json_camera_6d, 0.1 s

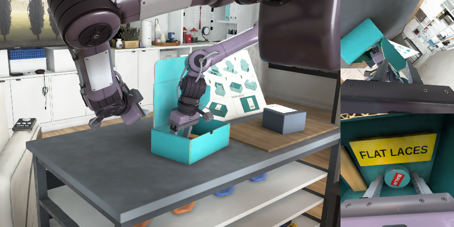R 25 99 1290, -22 88 41, -62 20 -76, 65. L -87 -23 1123, 33 4 94, -54 -81 23, 40. Base. Camera 462, 2 -96 -27
{"right": {"position": [0.025, 0.099, 1.290], "rotation": [0.750, 0.427, -0.505, -0.623, 0.197, -0.757], "gripper": 0.065}, "left": {"position": [-0.087, -0.023, 1.123], "rotation": [-0.774, 0.582, 0.249, -0.538, -0.812, 0.226], "gripper": 0.040}, "base": [0.000, 0.000, 0.000]}

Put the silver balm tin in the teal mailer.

{"right": {"position": [0.025, 0.098, 1.290], "rotation": [0.750, 0.427, -0.505, -0.623, 0.197, -0.757], "gripper": 0.070}, "left": {"position": [-0.087, -0.023, 1.123], "rotation": [-0.774, 0.582, 0.249, -0.538, -0.812, 0.226], "gripper": 0.040}, "base": [0.000, 0.000, 0.000]}
